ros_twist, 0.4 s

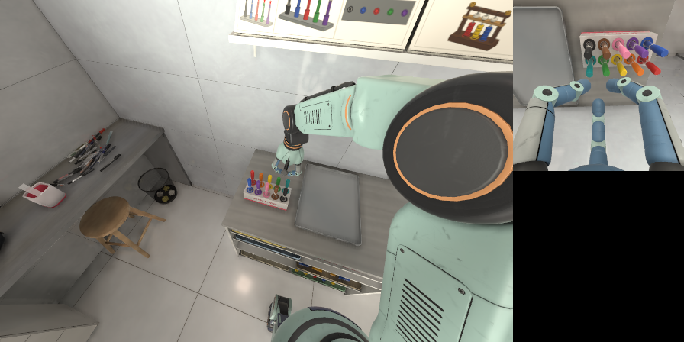R 463 249 264, 9 3 -100, 51 86 7, 25, tips 0 -21 147, 18 10 147, -18 10 146. Base. Camera 41 233 787, 58 19 -79, 31 -95 0

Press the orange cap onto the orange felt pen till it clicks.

finished: true
